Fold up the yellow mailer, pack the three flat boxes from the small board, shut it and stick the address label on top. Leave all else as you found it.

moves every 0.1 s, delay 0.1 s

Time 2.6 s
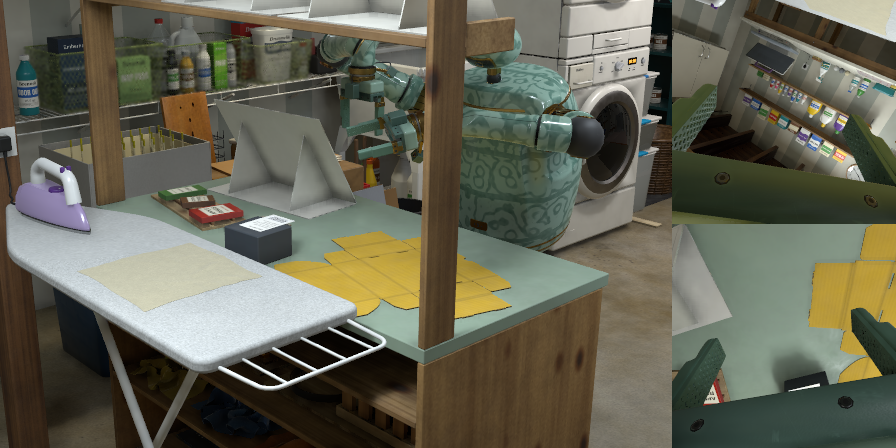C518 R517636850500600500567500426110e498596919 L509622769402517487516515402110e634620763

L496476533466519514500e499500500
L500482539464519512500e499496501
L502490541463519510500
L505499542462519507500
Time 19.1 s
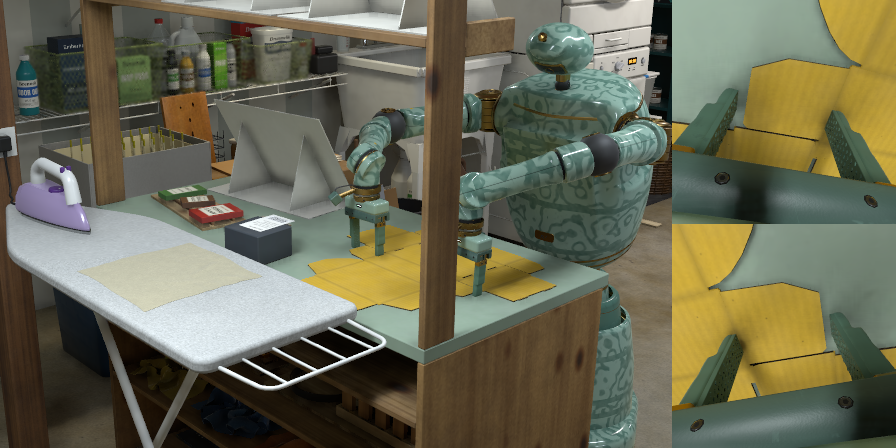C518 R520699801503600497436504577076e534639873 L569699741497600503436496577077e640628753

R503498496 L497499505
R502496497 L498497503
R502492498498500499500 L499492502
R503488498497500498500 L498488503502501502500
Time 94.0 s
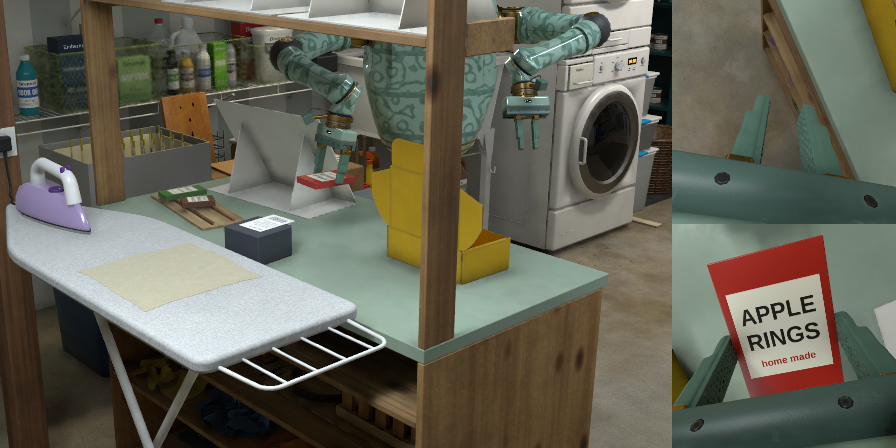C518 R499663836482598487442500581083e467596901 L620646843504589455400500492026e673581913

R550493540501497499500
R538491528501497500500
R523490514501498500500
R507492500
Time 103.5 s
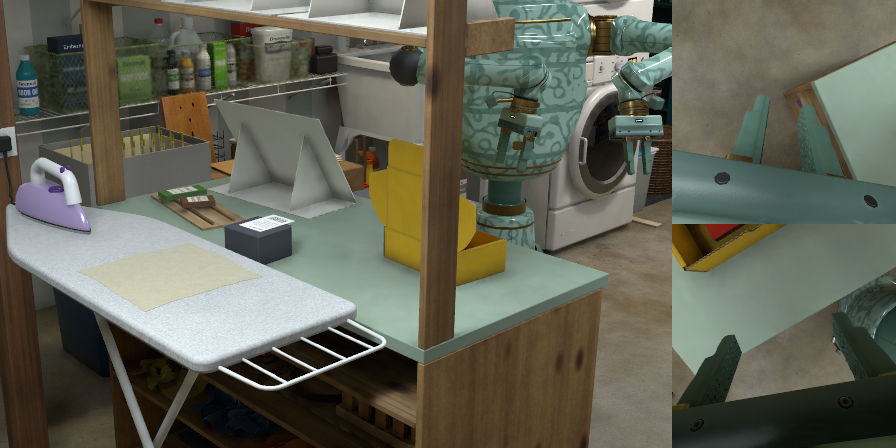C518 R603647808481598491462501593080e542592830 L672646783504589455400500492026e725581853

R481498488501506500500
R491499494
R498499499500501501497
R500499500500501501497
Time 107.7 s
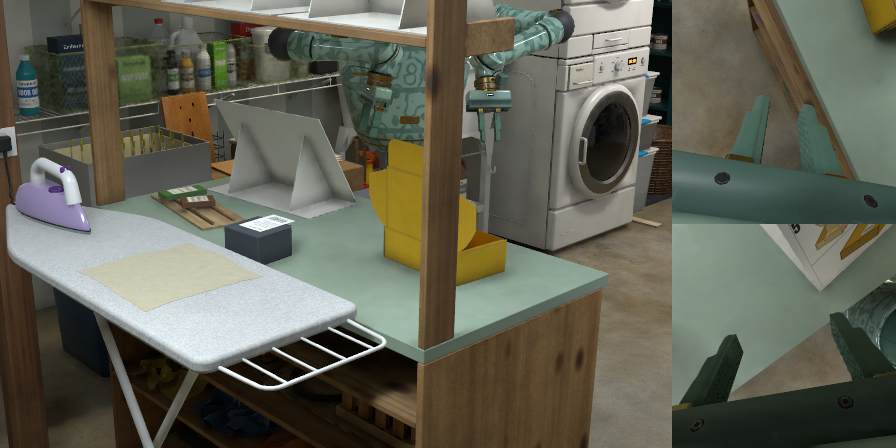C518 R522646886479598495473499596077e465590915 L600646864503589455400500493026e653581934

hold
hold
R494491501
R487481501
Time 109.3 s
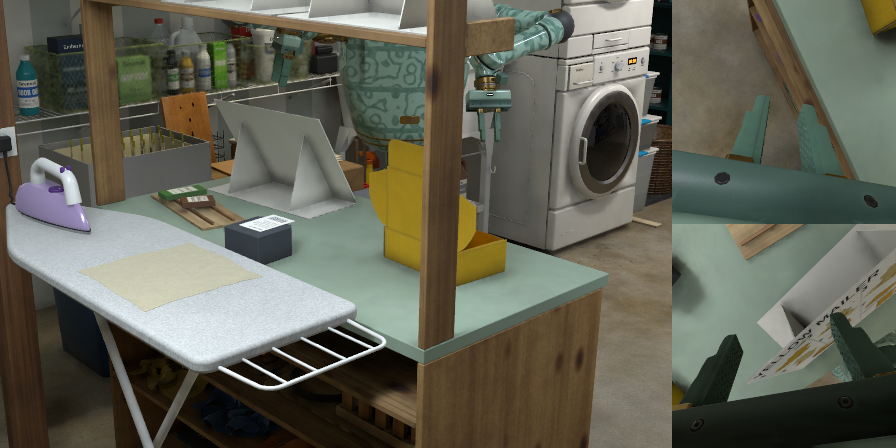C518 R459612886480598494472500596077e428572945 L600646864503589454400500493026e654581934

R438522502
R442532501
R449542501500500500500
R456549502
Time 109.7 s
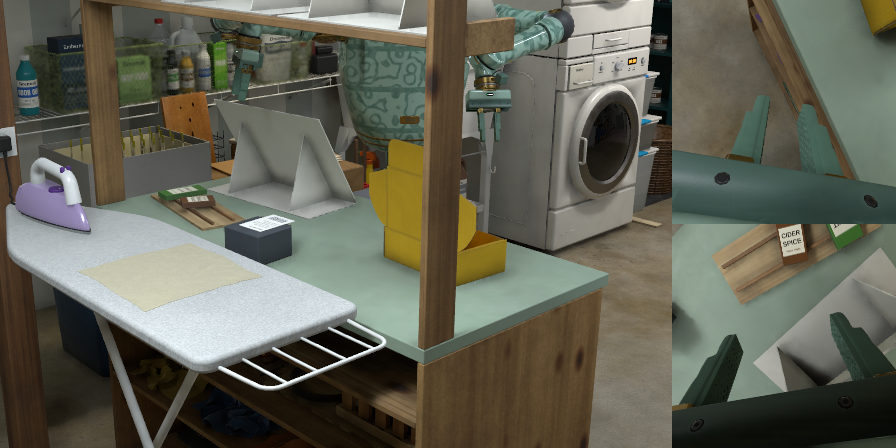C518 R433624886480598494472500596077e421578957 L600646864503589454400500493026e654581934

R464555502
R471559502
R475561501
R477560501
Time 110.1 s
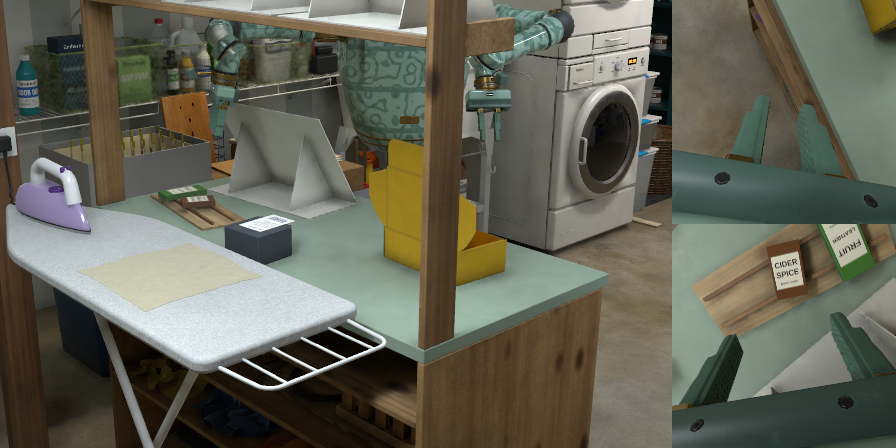C518 R418648887480598495472500596077e419585961 L600646864503589454400500493026e654581934

R480553501
R484543502
R489531501
R492521501
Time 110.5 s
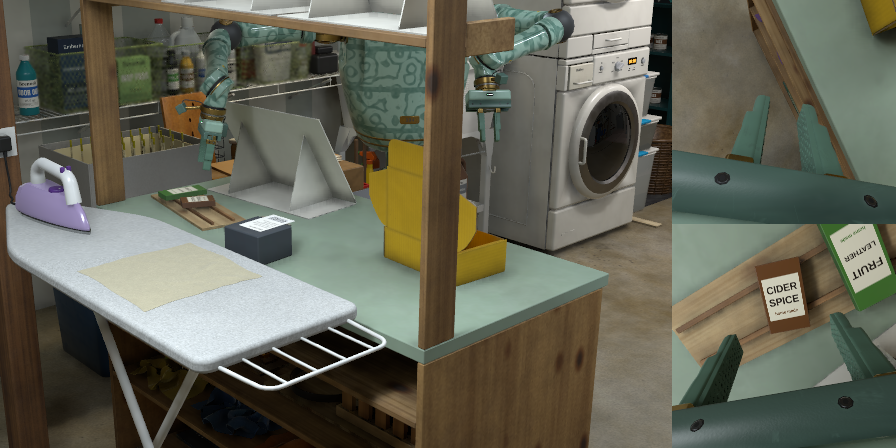C518 R410670887480598495472500596077e420590959 L600646864503589454400500493026e654581934

R496511501
hold
hold
hold
R499506500
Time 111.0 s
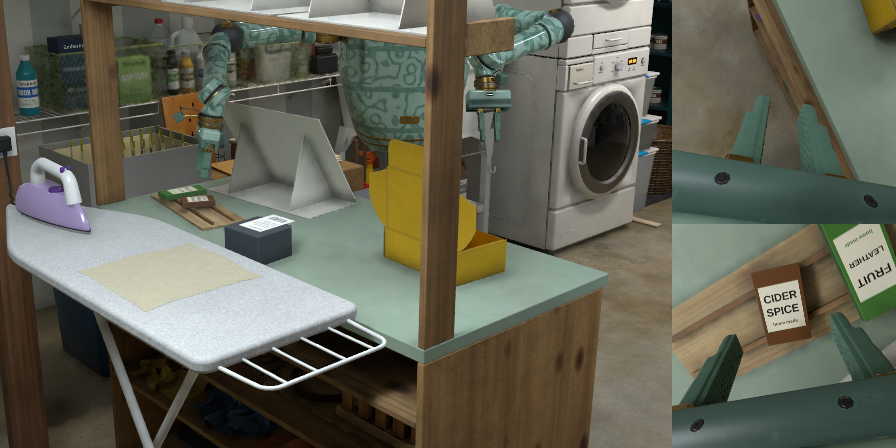C518 R409674887480598494472500596077e421592957 L600646864503589454400500493026e653581934

R498513499500501500497e503502494
R498521499e505506490
R498527498500501501496e507510489
R498528499e508511487
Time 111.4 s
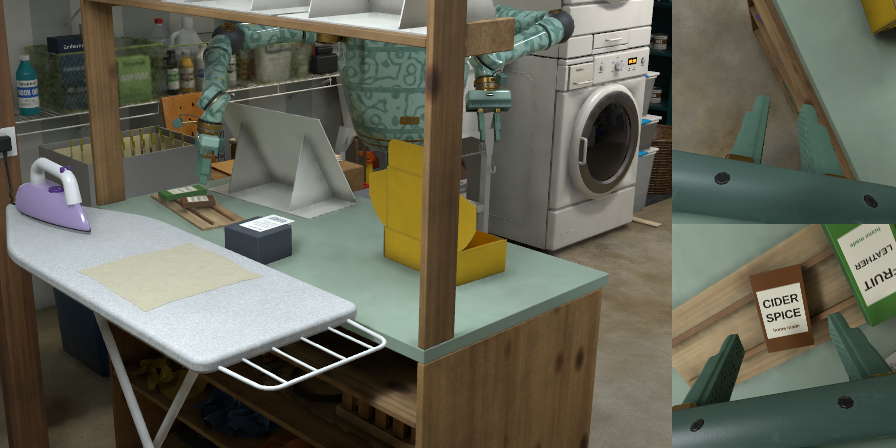C518 R408680886480598495473500596074e422593955 L600646864503589455400500493026e654581934

R497525499
R498519499
R499513500499501500495
R499507500
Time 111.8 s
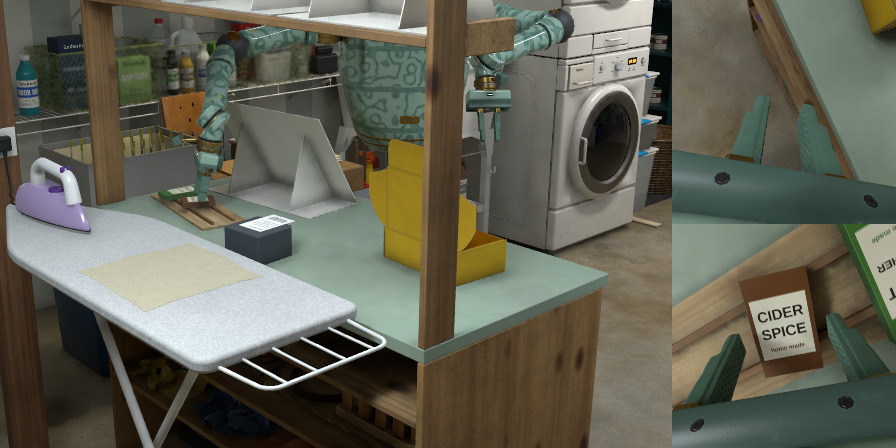C518 R407691886480598495474500597072e426598950 L600646864503589454400500493026e654581934

R500503501500500500500
hold
hold
R500499500500500500482
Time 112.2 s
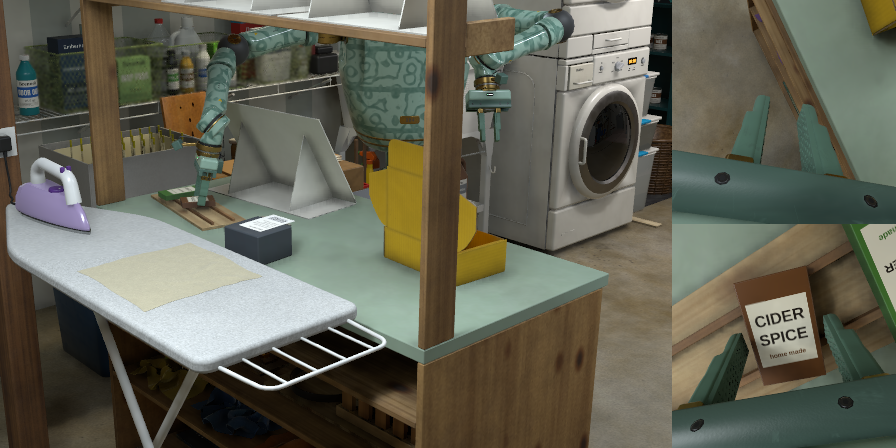C518 R407694886480598495475500597067e426599949 L600646864503589454400500493026e653581934

hold
hold
hold
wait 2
R500491500
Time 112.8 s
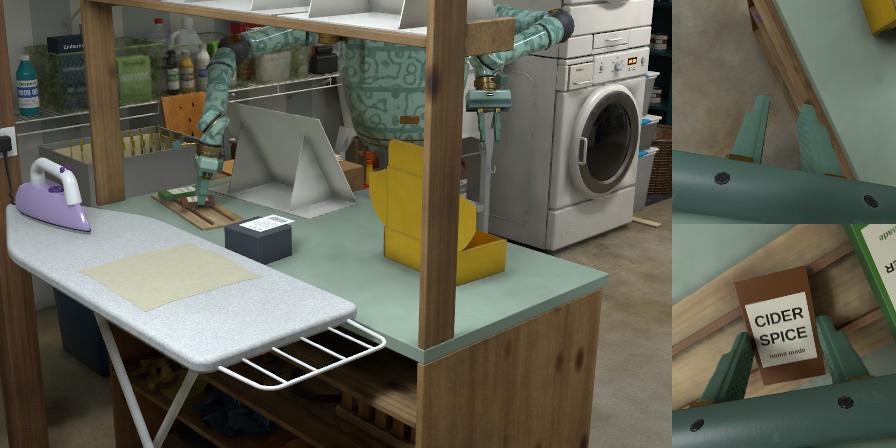C518 R407693886480598495475500597055e426599949 L600646864503589455400500493026e654581934

R501481500
R501468501
R500458501
R502451500500496500500
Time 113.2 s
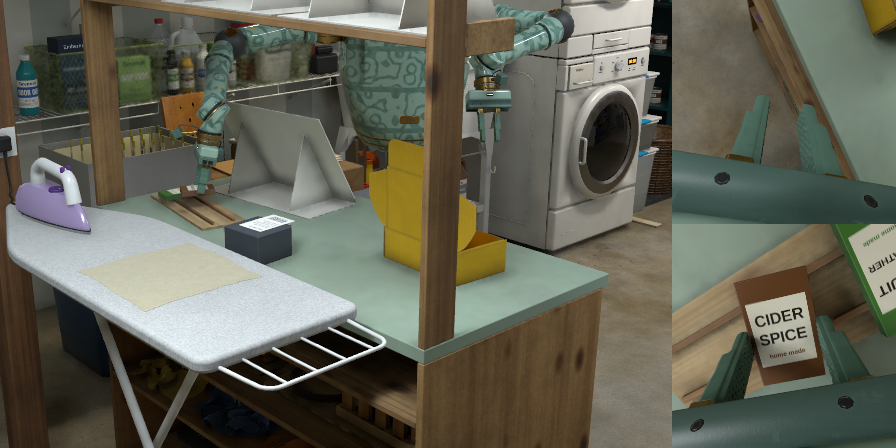C518 R407683886479598494474500597055e424596952 L600646864503589455400500493026e654581934

R506447500501492500500
R512446500501488500500
R519449499501484499500
R523457498501484499500
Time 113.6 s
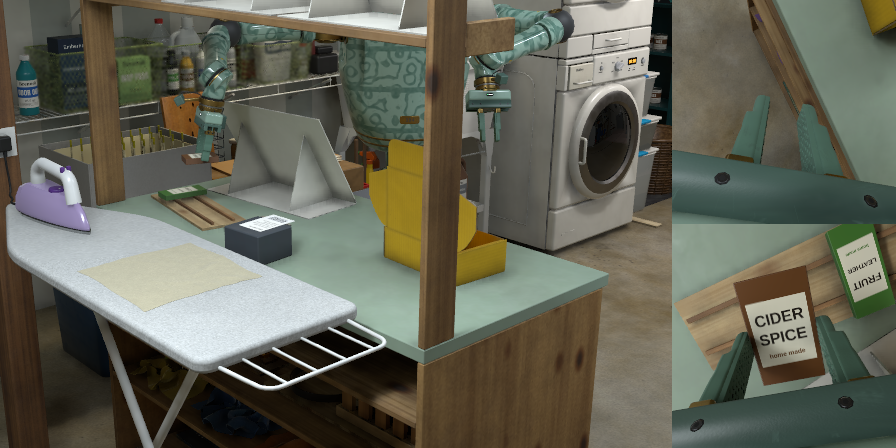C518 R411660885480598491461500592055e419588960 L600646864503589455400500493026e653581934

R523468498500486500500
R518478499500488500500
R512485499501490500500
R507491499501494500500
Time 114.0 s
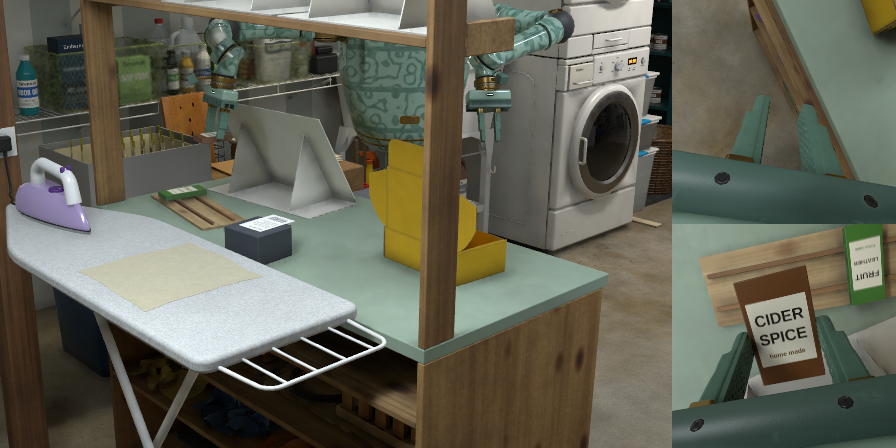C518 R419647885482598488443500582055e418586963 L600646864503589455400500493026e654581934

hold
hold
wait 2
B501501500
B503502500
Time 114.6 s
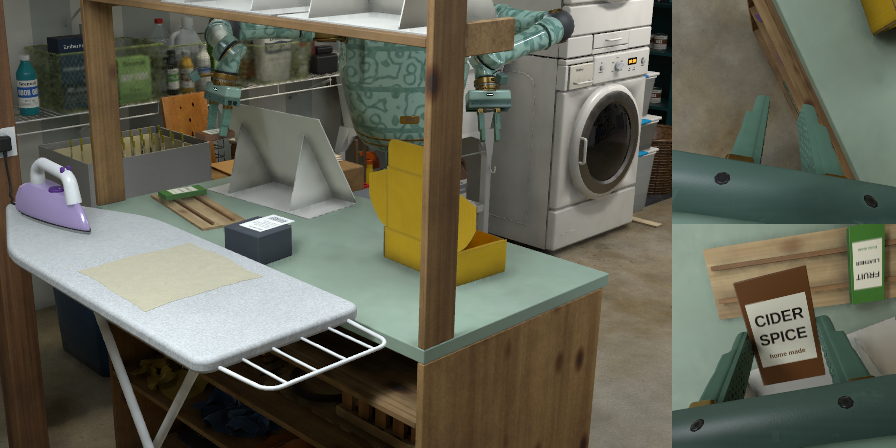C518 R420645885483598488440499580055e418585963 L600646864503589454400500493026e653581934

B505503500
B507505500
B509507500
B511508500
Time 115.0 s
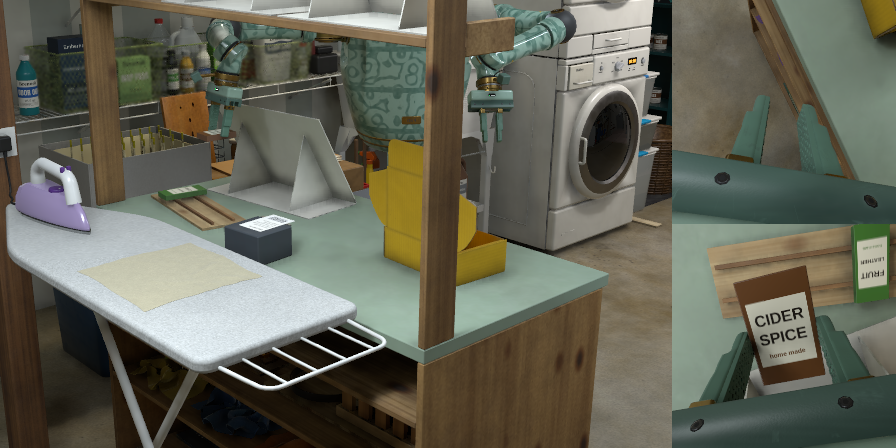C518 R422646883483598488440499580055e420585961 L601646862503589454400500493026e655581932

B513509500
B515511500
B516512500
B518513500
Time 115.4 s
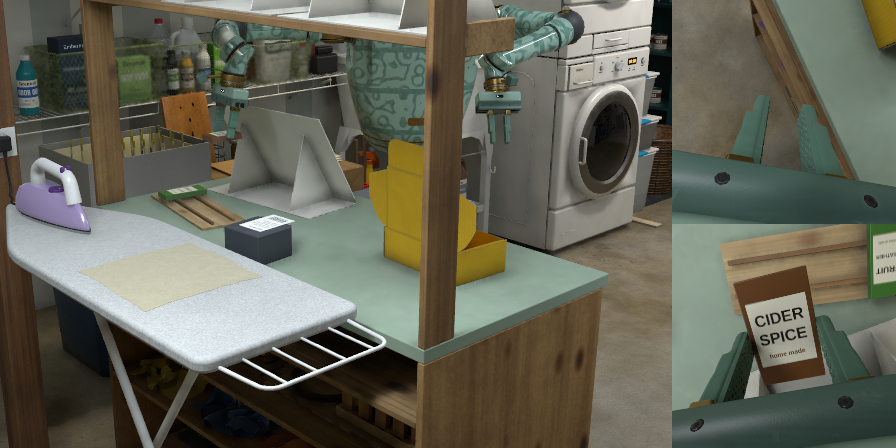C518 R427646877483598488440499580055e425585956 L606646857503589454400500493026e660581926

B520514500
B521515500
R500500500 B523516500
B524518500
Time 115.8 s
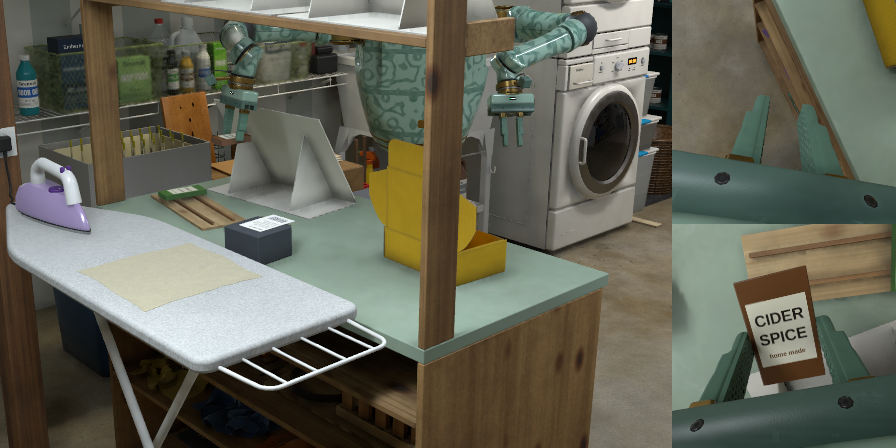C518 R434646869483598488440499580055e432585948 L613646849503589454400500493026e667581919

B525518500
B526519500
B527520501
B528520501
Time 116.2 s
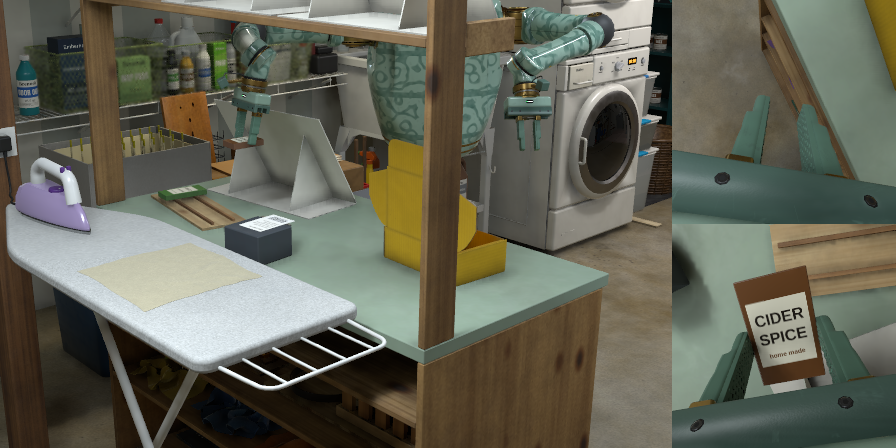C518 R443646859483598488440499580055e441585938 L622646839503589454400500493026e676581908

B528520500
B528520500
B529521500
B529521500
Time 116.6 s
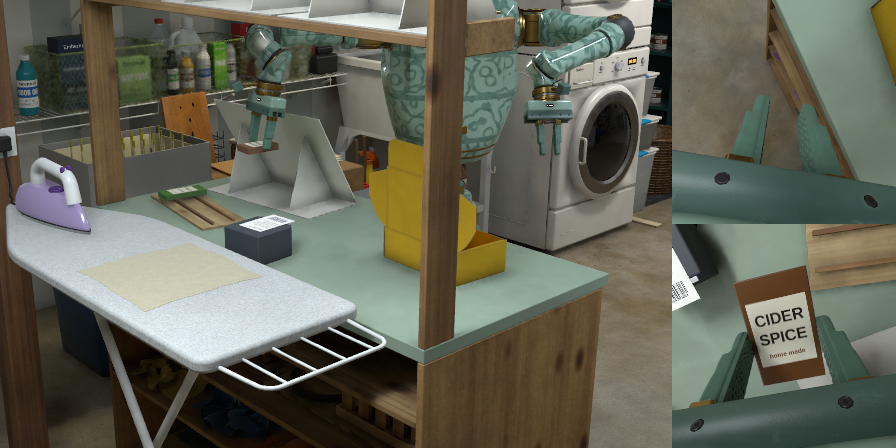C518 R453646848483598488440499580055e451585926 L633646828503589455400500493026e686581897

B529521500
B529521500
B528520500
B527520500
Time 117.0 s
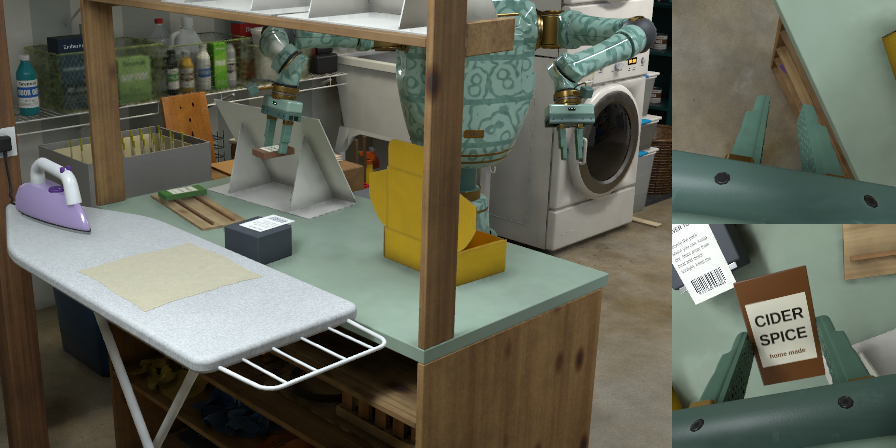C518 R464646836483598488440499580055e462585914 L643646816503589455400500493026e697581885

B527520500
B527519500
B526518500
B524517500
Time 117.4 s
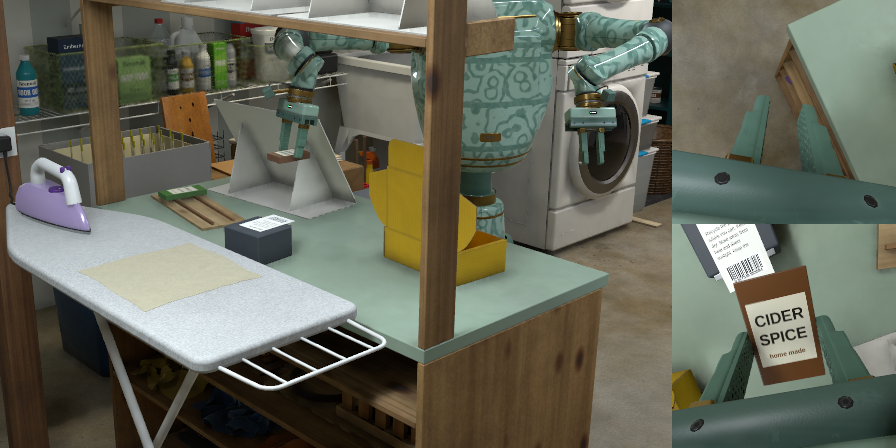C518 R474645825483598488440499580055e471585903 L653646805503589454400500493026e707581874

B523517500
B522516500
B520515500
B519513501
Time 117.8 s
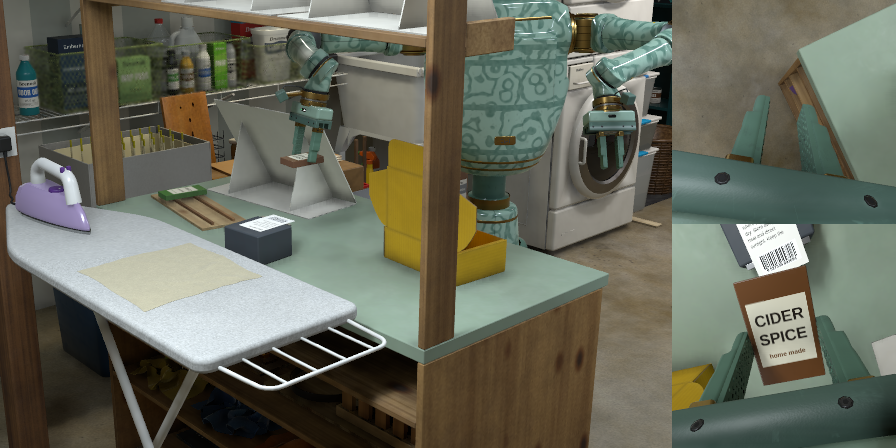C518 R482646815483598488440499580055e480585893 L662646795503589454400500493026e715581864

B518512500
B516511500
B513510500
B511509500
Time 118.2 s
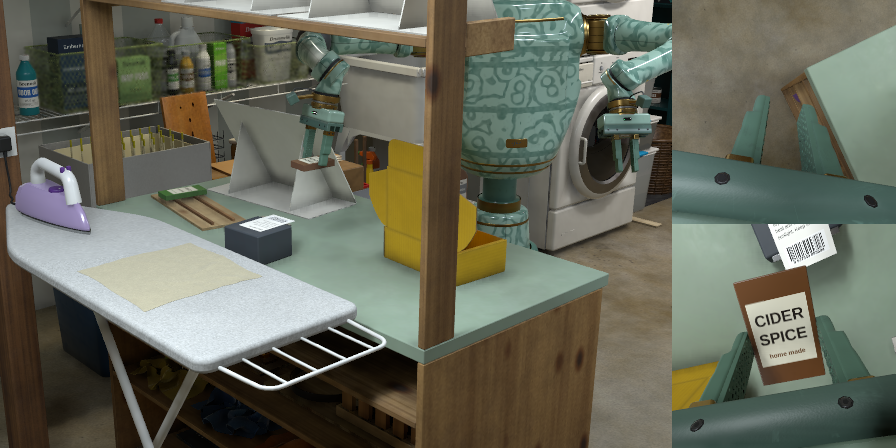C518 R489646807483598488440499580055e486585886 L668646788503589455400500493026e722581857

B510507500
B508506500
B506504500
B504502500
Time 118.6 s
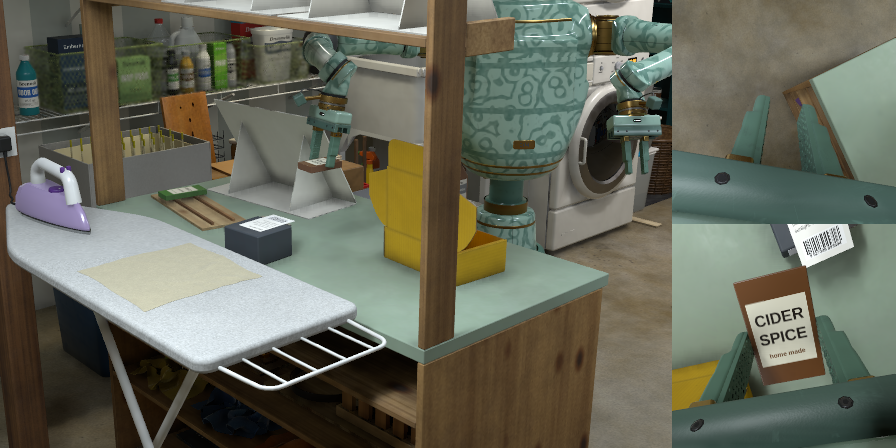C518 R492646803483598488440499580055e490585882 L672646784503589455400500493026e725581853

hold
hold
R505491503
R513482506
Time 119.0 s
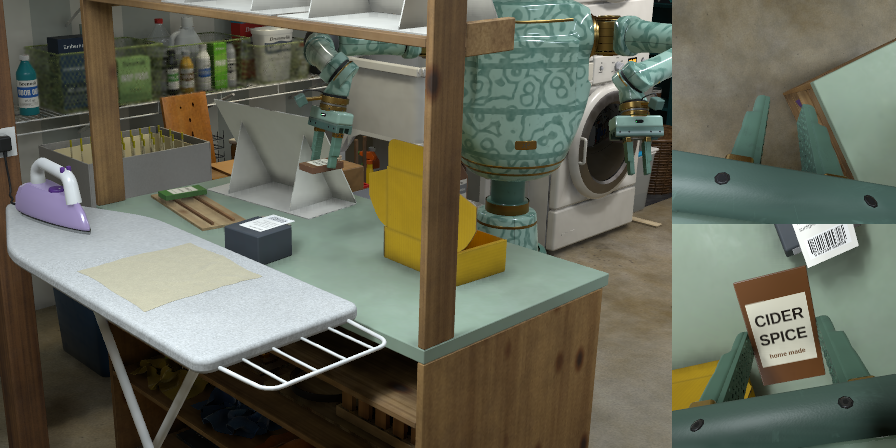C518 R493646803483598488440499580055e491585881 L672646783503589455400500493026e726581852

R526477511
R537476516
R548482522
R557491526501501499500
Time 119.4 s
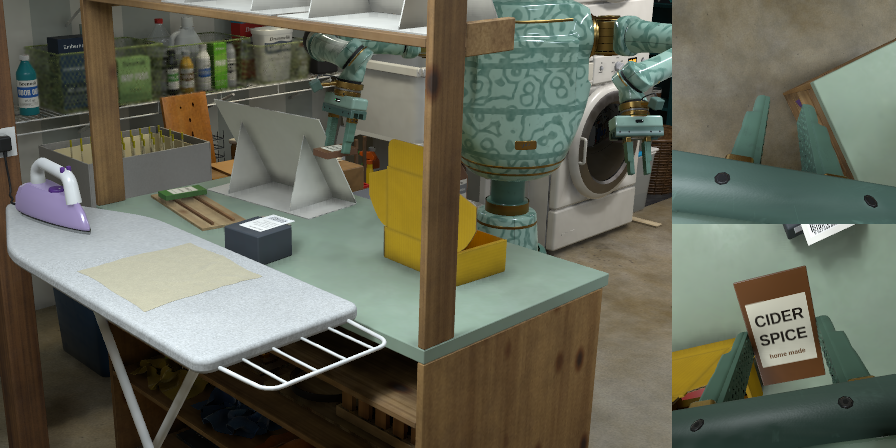C518 R504637807482598487440500580055e490584884 L672646783503589455400500493026e726581852

R562498525
R563504520
R562513507
R559522492e523498452
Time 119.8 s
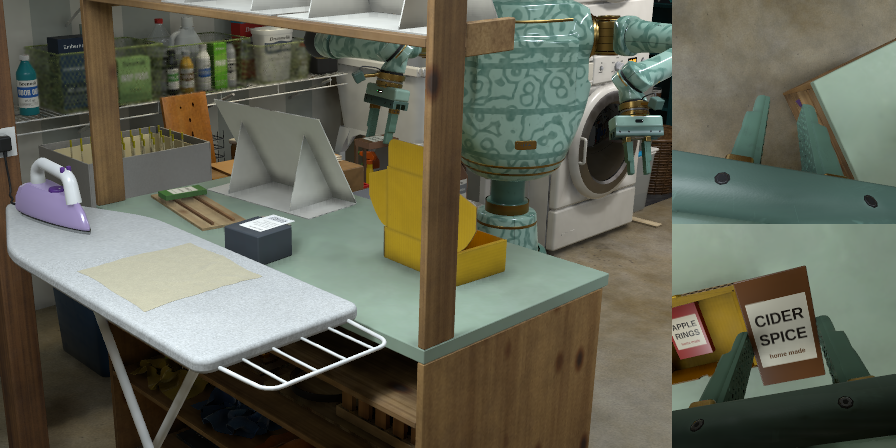C518 R529635817482598487440500580055e491584879 L672646783503589455400500493026e726581852

R552529476500500499500
R544533465
R537535458
R532536454
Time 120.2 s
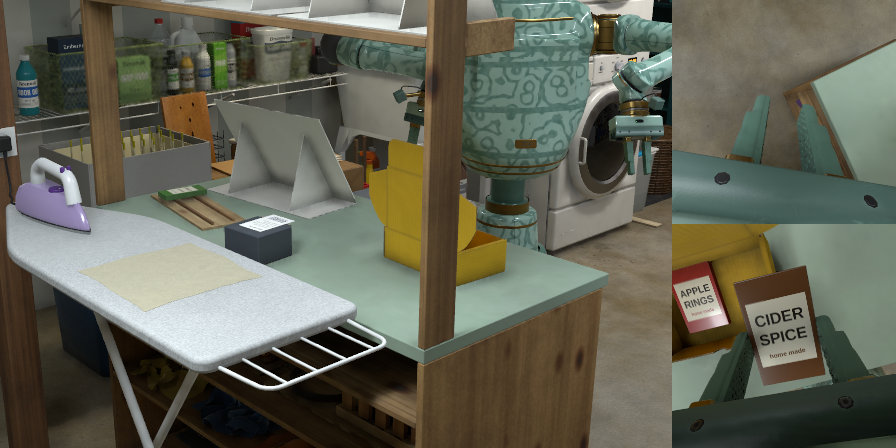C518 R552647808482598488441499580055e504585858 L672646783503589455400500493026e726581852

R529536452499501500500
R527535452
R524531458
R520525466
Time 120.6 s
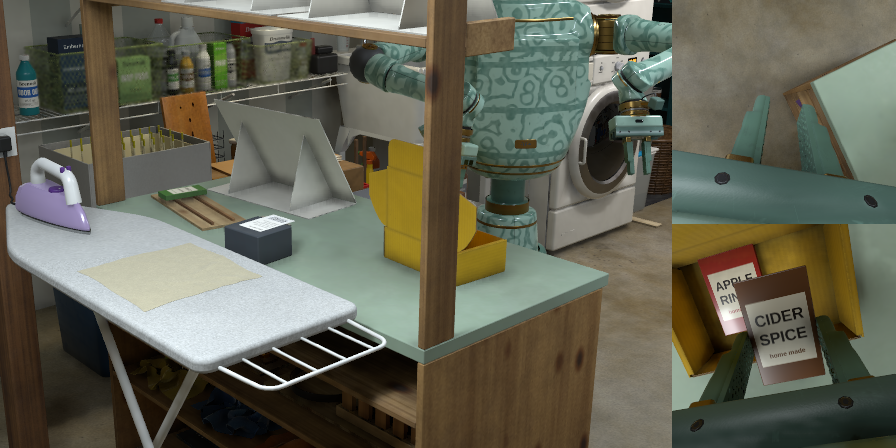C518 R566663788482598489442498581055e522594841 L672646783503589454400500493026e726581852

R514518476
R509512484
R505506492
hold
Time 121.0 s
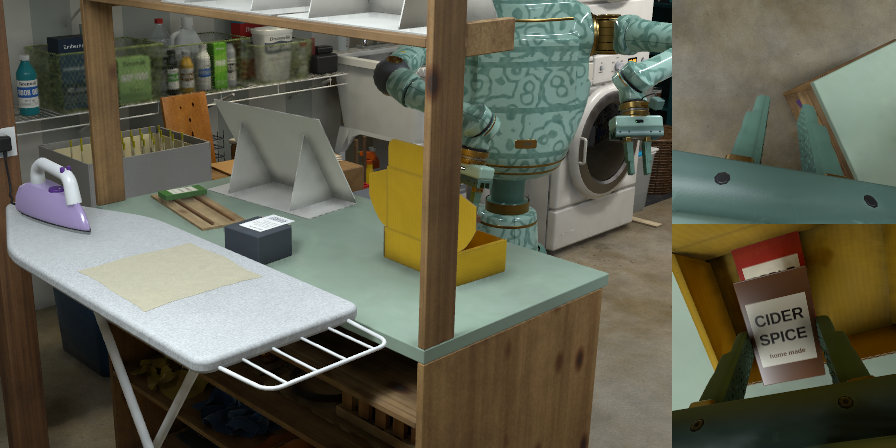C518 R572671776483598489442499581055e535600836 L672646783503589454400500493026e726581852

hold
hold
R498507499
R496515497499499500500
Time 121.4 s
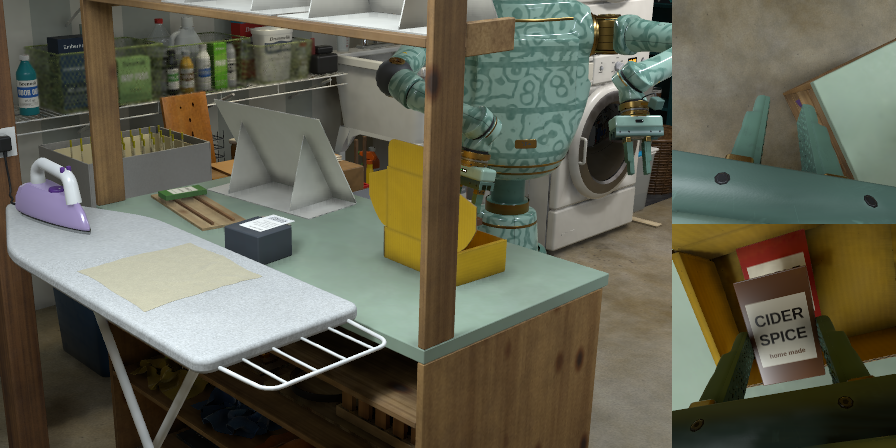C518 R573672775483598488442500581055e536600835 L672646783503589454400500493026e726581852

R495524496
R495530495500499500500
R496532496500499500500
R497529498499499500500
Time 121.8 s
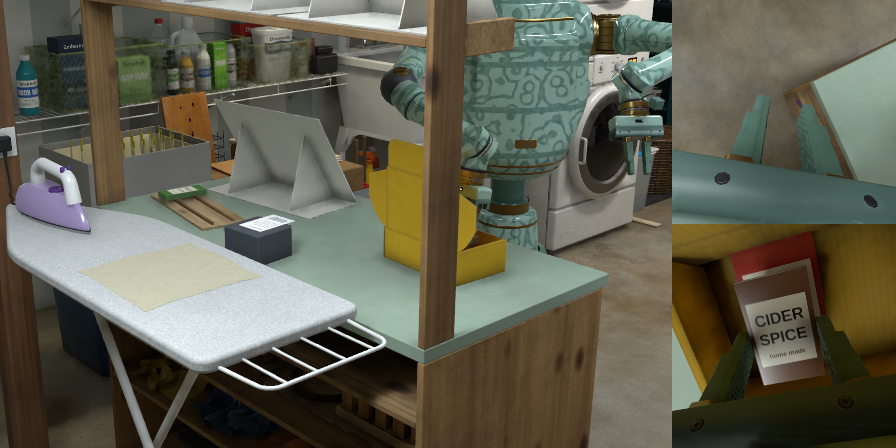C518 R570684773483598488440499580055e539606836 L672646783503589455400500493026e726581852

R498522500499499500500
R500515500
R500508500
R500503500500499500512
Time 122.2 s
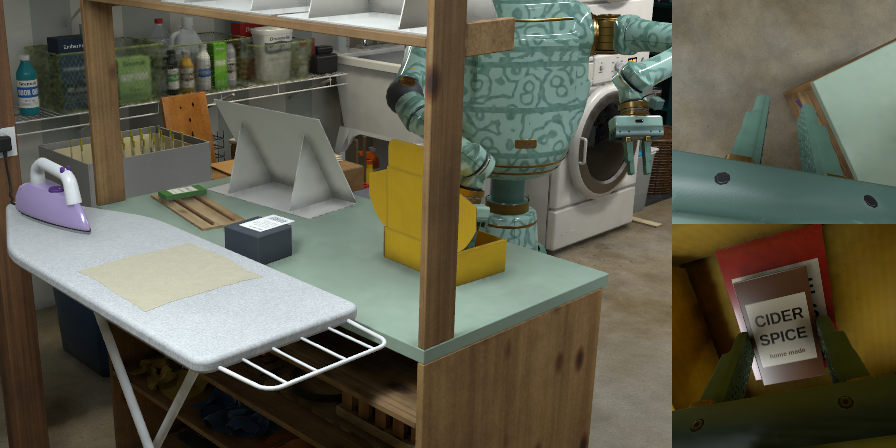C518 R570693773483598488440500580055e542612837 L672646783503589454400500493026e726581852

hold
hold
hold
R500499501
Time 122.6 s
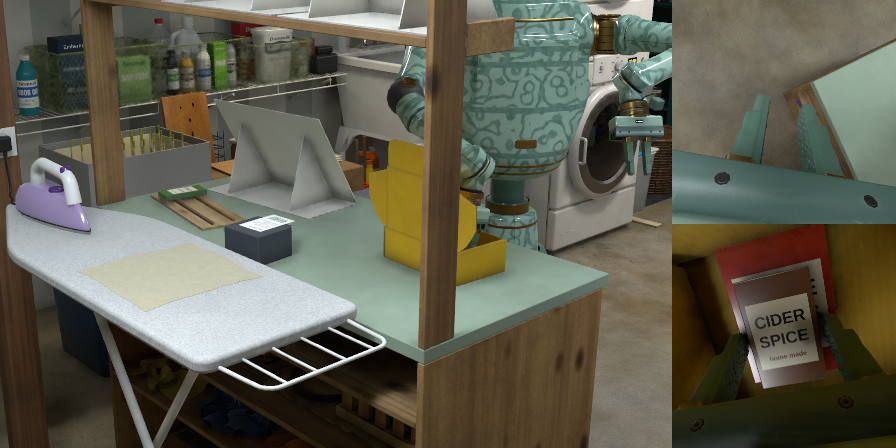C518 R570694773483598488439500579067e543612837 L672646783503589455400500493026e726581852

hold
hold
R500490501
R500478501
R499464500
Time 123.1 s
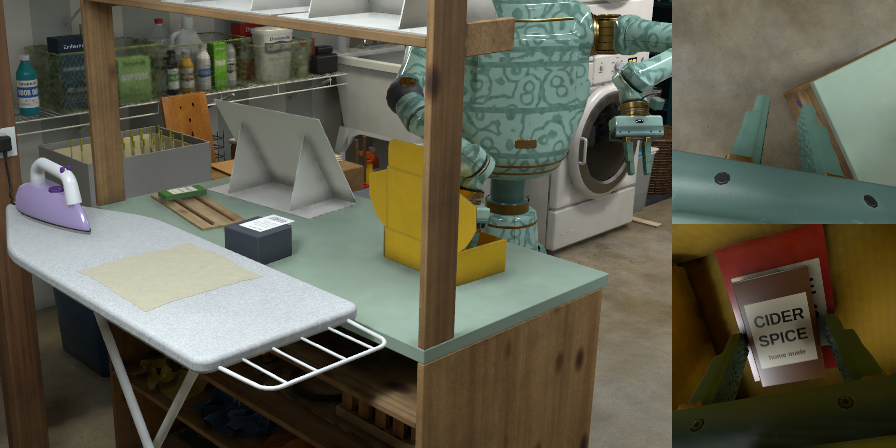C518 R570692773483598487439500579067e542611837 L672646783503589455400500493026e726581852

R499454502
R496447510
R493444519
R488447531501501500500
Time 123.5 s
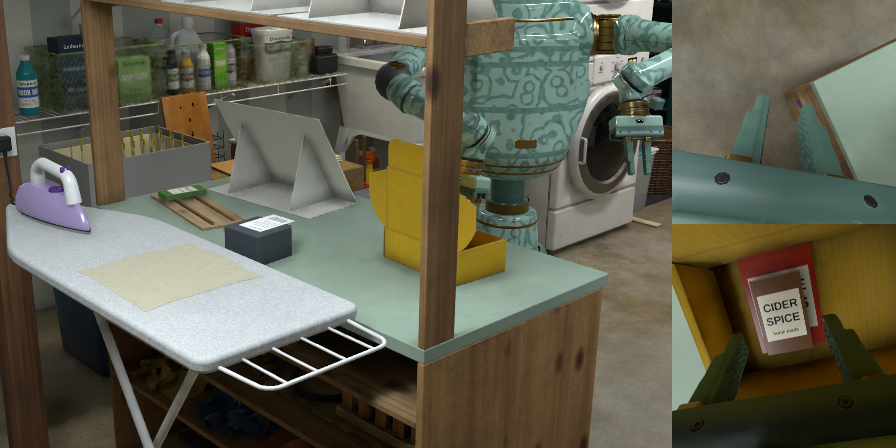C518 R569673775483598487439500579067e534601837 L672646783503589455400500493026e726581852

R484453540
R482459545
R480463548
R479465550501501499500
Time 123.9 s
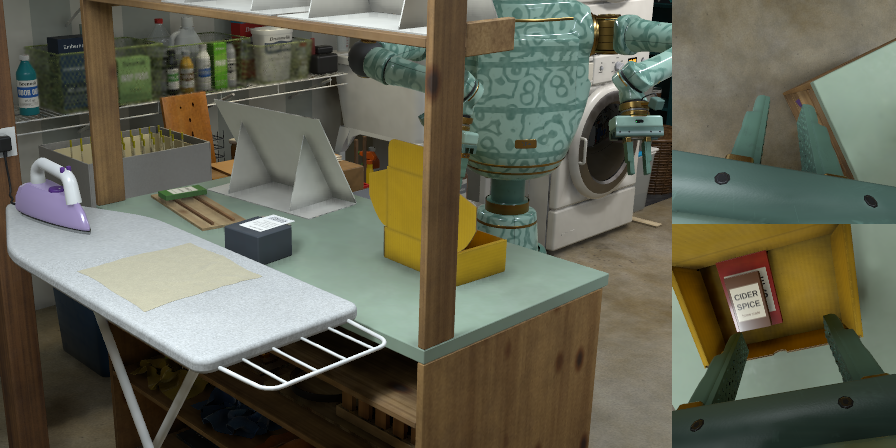C518 R563652790483598486439501579067e517588845 L672646783503589455400500493026e726581852

R477467550501502499503
R471468548
R464469542502502501500
R455473530
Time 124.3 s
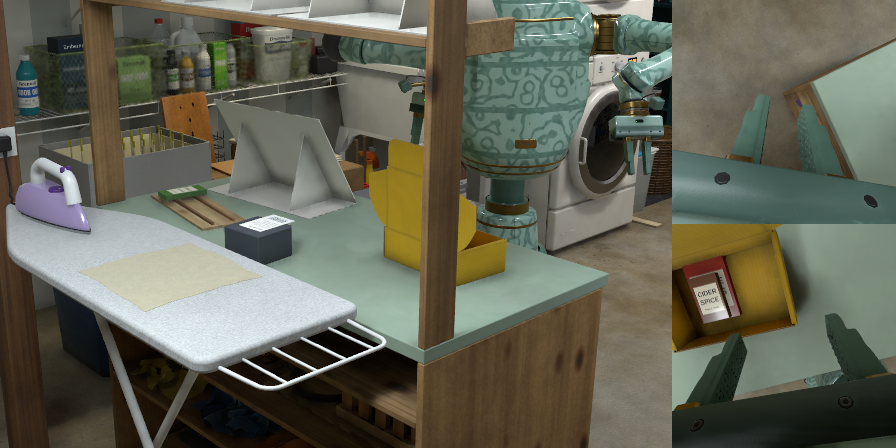C518 R552637812484598486440502580070e501582861 L672646783503589455400500493026e726581852

R447478517501502500503
R442486500501503500500
R441493484
R441499475501502501500
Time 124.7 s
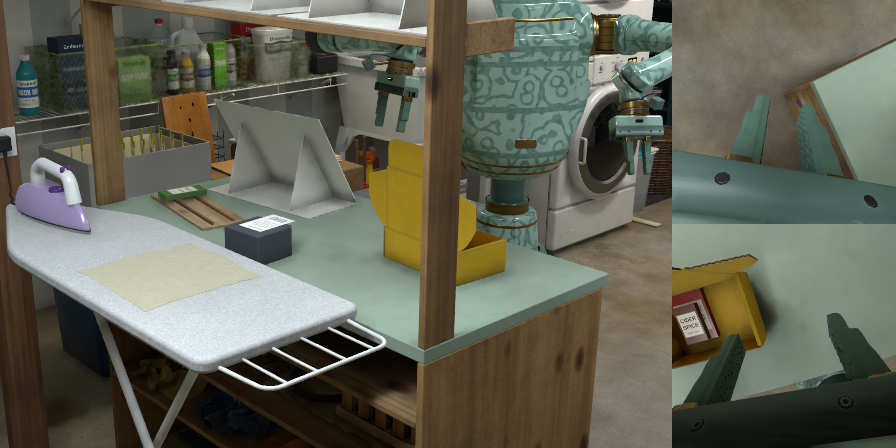C518 R529627819484598487443501582073e491581881 L672646783503589454400500493026e726581852

R442505472500502501503
R445513472500502501500
R449521474500502501500
R462529481499502501500
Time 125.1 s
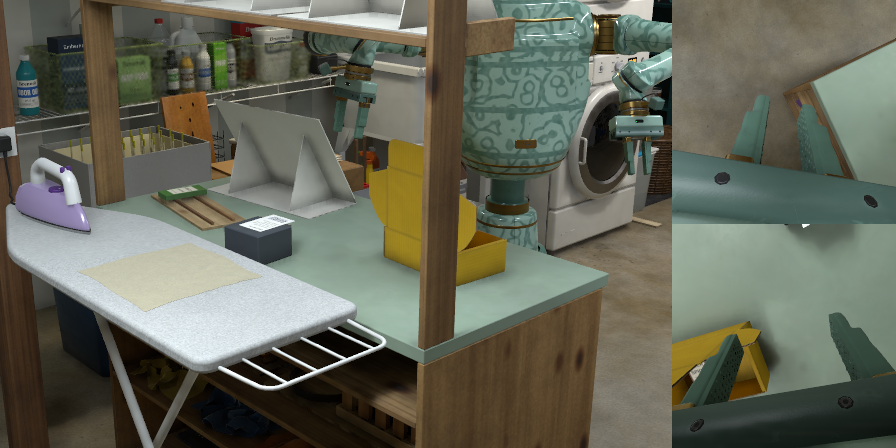C518 R505630807483598489445500584076e490583882 L672646783503589454400500493026e726581852

R477533489
R487528494499501501500
R492519497499501501503
R496510498
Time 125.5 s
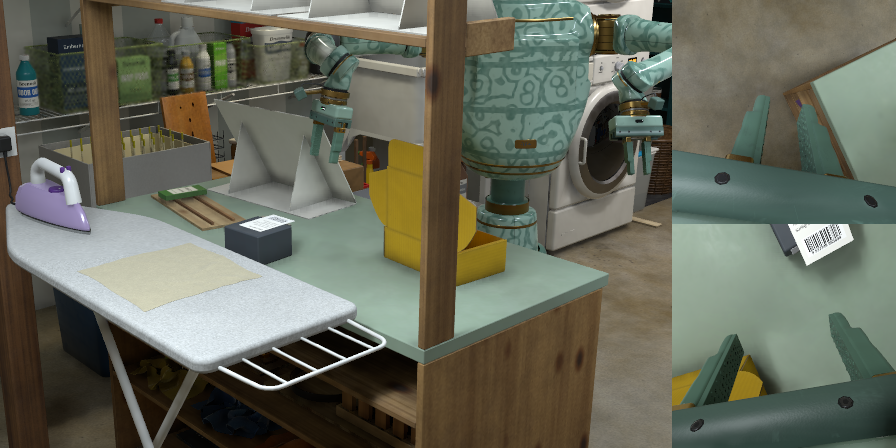C518 R493643801483598490447500585076e492585879 L672646783503589454400500493026e726581852

hold
hold
hold
hold
hold
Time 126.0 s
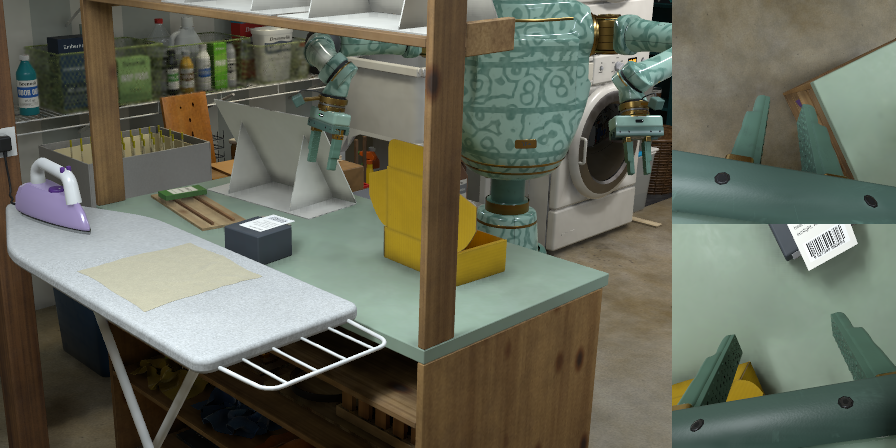C518 R492646801482598489447500585079e492585879 L672646783503589454400500493026e726581852

B499500500
B496498500
B492495501
B488492501
B484489501
